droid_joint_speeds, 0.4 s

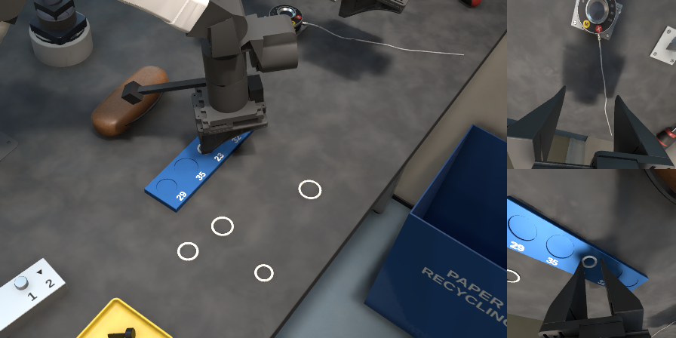R joints 42 27 92 54 88 -1, 331 -52 24, 6 10 -99, -69 73 3, 26. L joints 0 28 73 82 90 3, 399 296 109, -5 -1 -100, -4 100 0, 75. Camera 665 -558 747, -27 55 -79, 85 52 8

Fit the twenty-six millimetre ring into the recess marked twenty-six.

[0.01, 0.00, 0.00, 0.00, 0.00, 0.01, 0.56, 0.00, 0.00, 0.00, 0.00, 0.00, 0.00, 0.00]
